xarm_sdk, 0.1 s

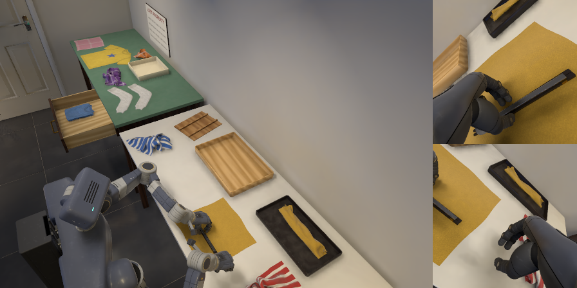R 448 -227 902, 0 0 -100, 99 10 0, 22, tips 15 28 125, 24 65 126, 6 65 126, -10 40 66, -21 39 60. L 490 15 822, 0 0 -100, -100 0 0, 20, tips 15 -29 125, 24 -64 126, 6 -65 126, -10 -40 65, -21 -39 60. Base. Camera 108 -763 2159, 38 65 -66, 86 -50 0
right.set_servo_cartesian([448.1, -227.2, 901.7, 179.8, -0.1, 95.8])
right.set_gripper_position(194)
right.move_thumb(15.2, 28.4, 124.6)
right.move_index(23.5, 65.1, 125.5)
right.move_middle(6.4, 65.4, 125.5)
right.move_ring(-9.8, 40.5, 65.8)
right.move_little(-21.4, 38.9, 59.5)
left.set_servo_cartesian([489.8, 15.2, 822.4, -179.9, -0.1, -90.2])
left.set_gripper_position(179)
left.move_thumb(14.9, -29.2, 124.7)
left.move_index(23.8, -64.1, 126.0)
left.move_middle(6.5, -64.6, 125.6)
left.move_ring(-9.9, -40.0, 65.5)
left.move_little(-21.0, -38.7, 59.9)
base.move(0.0, 0.0, 0.0)

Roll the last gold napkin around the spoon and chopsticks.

right.set_servo_cartesian([448.5, -226.5, 901.0, 179.9, 0.0, 95.7])
right.set_gripper_position(197)
right.move_thumb(15.1, 28.4, 124.7)
right.move_index(23.8, 65.9, 125.5)
right.move_middle(6.3, 66.2, 125.5)
right.move_ring(-9.9, 40.0, 65.2)
right.move_little(-21.3, 38.9, 59.8)
left.set_servo_cartesian([490.1, 15.9, 824.8, -179.9, -0.1, -90.2])
left.set_gripper_position(182)
left.move_thumb(14.7, -29.0, 124.7)
left.move_index(23.8, -63.9, 126.0)
left.move_middle(6.4, -64.7, 125.6)
left.move_ring(-9.9, -40.2, 65.2)
left.move_little(-20.6, -38.7, 59.8)
base.move(0.1, 0.0, 0.0)
